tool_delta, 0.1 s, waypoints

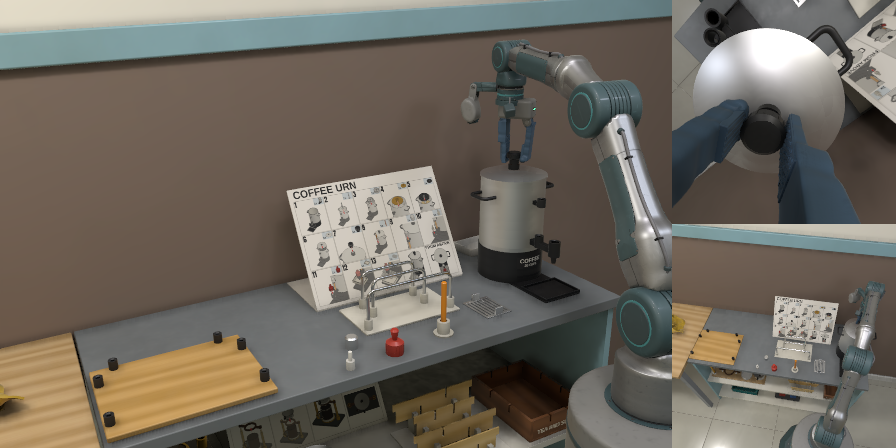R 415 422 1664, 0 100 0, -85 0 52, 33. Base. Camera 1550, -1 33 94, 100 4 0

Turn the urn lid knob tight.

R488494500500499595467 B500499500
